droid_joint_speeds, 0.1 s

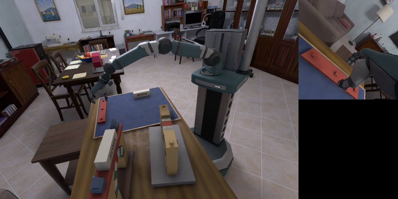R joints 35 64 46 33 -3, 708 -435 96, -2 -3 -100, 84 -54 0, 64, tips 15 7 124, 22 86 126, 4 86 125. Torso joints 636. Base. Camera 1008 420 589, -55 -64 -53, -72 69 -9

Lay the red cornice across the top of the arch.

[-0.01, 0.10, 0.01, -0.11, 0.01, 0.33, 0.000, 0.000, 0.000, 0.000, 0.000, 0.000, 0.000, 0.000, 0.000, -0.001, 0.000, 0.000, 0.00]
